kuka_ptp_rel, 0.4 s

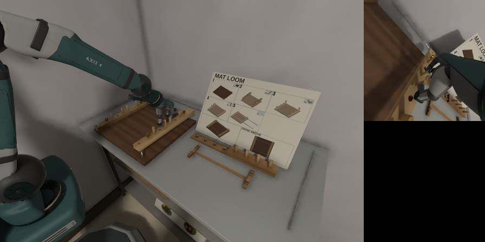R joints 0 10 121 14 -10, 553 11 102, -3 -10 -99, 99 14 -4, 25, tips 16 19 107, 17 74 107, 7 45 63. Torso joints 486. Base. Camera 194 -486 526, 55 61 -57, 73 -69 -4

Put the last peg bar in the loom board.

PTP_REL {A1 0.08, A2 0.70, A3 -0.03, A4 -0.28, A5 -1.08}
GRIP(10.2)
